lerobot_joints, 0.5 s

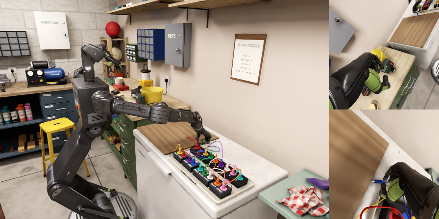R joints 89 55 -109 77 76 -46 33, 576 -382 18, -15 -3 -99, 99 -5 -15, 3, tips 17 33 106, 19 58 108, 6 44 74, -10 40 66, -21 39 59. L joints 115 93 -62 112 114 -102 0, 296 397 373, 0 2 -100, -87 49 1, 11, tips 18 -28 106, 17 -66 108, 6 -43 74, -10 -40 66, -21 -39 59. Torso joints 429. Base. Camera -190 -1291 686, 46 82 -34, 87 -49 0
{"right_j1.pos": 88.7, "right_j2.pos": 55.3, "right_j3.pos": -109.2, "right_j4.pos": 77.2, "right_j5.pos": 76.0, "right_j6.pos": -45.7, "right_j7.pos": 33.2, "right_grip.pos": 3, "right_thumb_x.pos": 17.5, "right_thumb_y.pos": 33.1, "right_thumb_z.pos": 105.9, "right_index_x.pos": 18.6, "right_index_y.pos": 58.0, "right_index_z.pos": 107.6, "right_middle_x.pos": 5.8, "right_middle_y.pos": 43.5, "right_middle_z.pos": 73.5, "right_ring_x.pos": -10.0, "right_ring_y.pos": 40.2, "right_ring_z.pos": 66.0, "right_little_x.pos": -21.0, "right_little_y.pos": 39.3, "right_little_z.pos": 59.1, "left_j1.pos": 115.1, "left_j2.pos": 92.9, "left_j3.pos": -62.4, "left_j4.pos": 112.2, "left_j5.pos": 113.7, "left_j6.pos": -101.6, "left_j7.pos": -0.3, "left_grip.pos": 12, "left_thumb_x.pos": 17.5, "left_thumb_y.pos": -28.3, "left_thumb_z.pos": 106.4, "left_index_x.pos": 17.3, "left_index_y.pos": -65.8, "left_index_z.pos": 107.9, "left_middle_x.pos": 6.5, "left_middle_y.pos": -43.4, "left_middle_z.pos": 74.5, "left_ring_x.pos": -9.7, "left_ring_y.pos": -40.5, "left_ring_z.pos": 65.8, "left_little_x.pos": -21.0, "left_little_y.pos": -39.2, "left_little_z.pos": 59.4, "t1.pos": 428.6, "forward.pos": 0.0, "left.pos": 0.0, "turn_left.pos": 0.0}

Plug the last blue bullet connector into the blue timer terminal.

{"right_j1.pos": 87.5, "right_j2.pos": 54.8, "right_j3.pos": -109.1, "right_j4.pos": 77.2, "right_j5.pos": 76.0, "right_j6.pos": -44.5, "right_j7.pos": 31.6, "right_grip.pos": 0, "right_thumb_x.pos": 17.2, "right_thumb_y.pos": 36.0, "right_thumb_z.pos": 105.4, "right_index_x.pos": 18.7, "right_index_y.pos": 55.3, "right_index_z.pos": 107.2, "right_middle_x.pos": 5.9, "right_middle_y.pos": 43.3, "right_middle_z.pos": 74.3, "right_ring_x.pos": -9.9, "right_ring_y.pos": 40.0, "right_ring_z.pos": 66.1, "right_little_x.pos": -21.1, "right_little_y.pos": 39.4, "right_little_z.pos": 59.3, "left_j1.pos": 115.1, "left_j2.pos": 92.9, "left_j3.pos": -62.4, "left_j4.pos": 112.2, "left_j5.pos": 113.7, "left_j6.pos": -101.5, "left_j7.pos": -0.3, "left_grip.pos": 12, "left_thumb_x.pos": 17.5, "left_thumb_y.pos": -28.4, "left_thumb_z.pos": 106.4, "left_index_x.pos": 17.3, "left_index_y.pos": -65.9, "left_index_z.pos": 107.9, "left_middle_x.pos": 5.7, "left_middle_y.pos": -43.5, "left_middle_z.pos": 75.1, "left_ring_x.pos": -9.7, "left_ring_y.pos": -40.4, "left_ring_z.pos": 65.8, "left_little_x.pos": -21.6, "left_little_y.pos": -39.4, "left_little_z.pos": 59.3, "t1.pos": 428.6, "forward.pos": 0.2, "left.pos": 0.0, "turn_left.pos": 0.0}
